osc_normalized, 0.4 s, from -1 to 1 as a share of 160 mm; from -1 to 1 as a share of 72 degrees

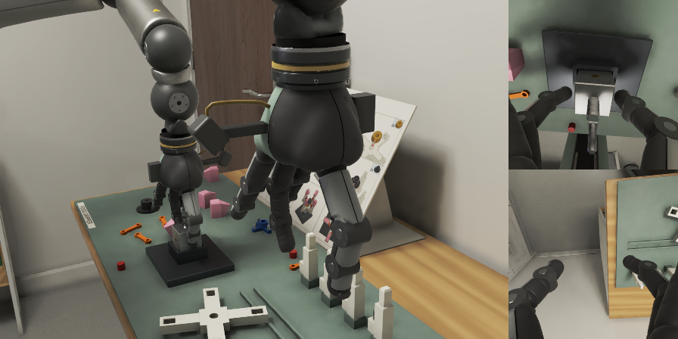R 389 -492 259, 0 0 -100, 0 100 0, 68, tips 0 -44 145, 23 100 132, 0 42 147, -23 100 132. L 429 0 73, 0 2 -100, 1 -100 -2, 48, tips 0 33 145, 23 -100 132, 0 -32 147, -23 -102 130. Base. Camera 172 -856 479, 40 86 -32, 90 -43 -4

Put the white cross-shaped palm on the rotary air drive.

[-0.001, 0.000, 0.003, 0.000, 0.000, 0.000, -0.09, 0.000, 0.000, 0.000, 0.000, 0.000, 0.000, 0.000, 0.000, 0.000, 0.000, 0.000, 0.000, 0.003, -0.001, 0.343, -0.006, 0.001, 0.000, 0.23, 0.000, 0.000, 0.000, 0.000, -0.006, -0.006, 0.000, 0.000, 0.000, 0.000, -0.003, -0.006, 0.000, 0.000, 0.000]
